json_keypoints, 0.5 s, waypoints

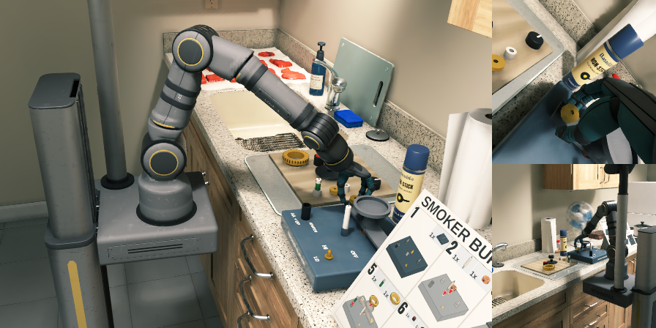R 487 -137 1002, 0 0 -100, 100 1 0, 33, tips 13 19 105, 21 64 106, 6 66 107. Base. Camera 6 -1032 1611, 21 86 -47, 97 -22 4
{"arm": {"points": [486.9, -137.8, 1121.7, 460.8, -137.8, 1001.6, 514.0, -137.1, 1001.9], "thumb": [13.4, 19.2, 104.6], "index": [21.0, 63.8, 105.5], "middle": [6.5, 66.2, 106.6]}, "base": [0.0, 0.0, 0.000]}

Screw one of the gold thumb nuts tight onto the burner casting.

{"arm": {"points": [482.4, -157.4, 1121.4, 459.0, -157.4, 1001.4, 506.2, -157.0, 1001.4], "thumb": [12.9, 19.0, 104.7], "index": [19.4, 55.4, 104.9], "middle": [5.3, 60.0, 104.6]}, "base": [-0.1, -0.1, -0.001]}
